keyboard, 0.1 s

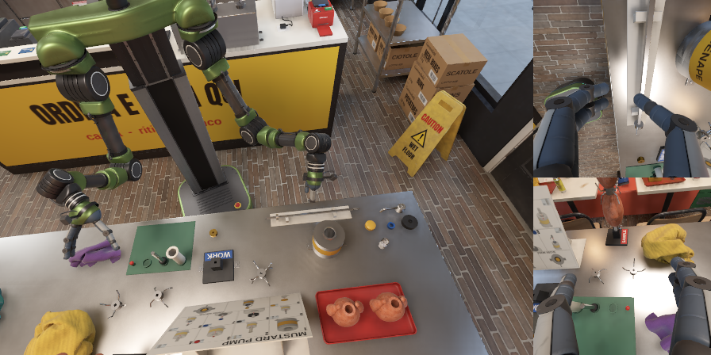R -617 767 282, 11 62 -78, -99 0 -14, 126, tips 0 -75 146, 12 74 147, -12 74 147. L 100 938 546, -10 99 -10, -4 -10 -99, 34, tips 0 25 144, 12 -26 146, -12 -26 146. Base. Camera 1830, -7 82 57, 100 8 0

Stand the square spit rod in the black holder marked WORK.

L> a2 r4 s13 i1 q1 j1 z5 thumb 0 8 2 index 0 -5 2 middle 0 -5 2
